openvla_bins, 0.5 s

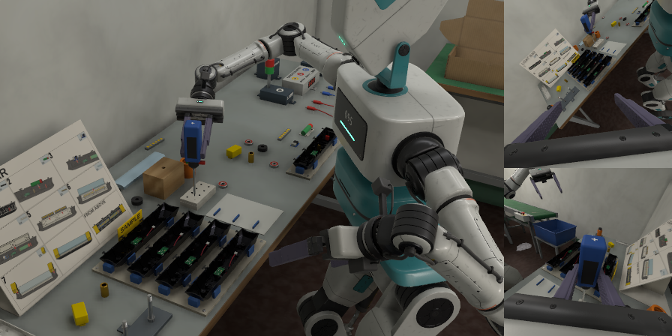R -156 -42 1664, -9 83 -54, -100 -7 6, 42. L 99 164 1127, -54 29 79, 83 10 54, 128. Base. Camera 1009, 3 -85 -52

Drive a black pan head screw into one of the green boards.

124 123 110 128 128 128 63 128 128 128 128 128 128 255 128 128 128
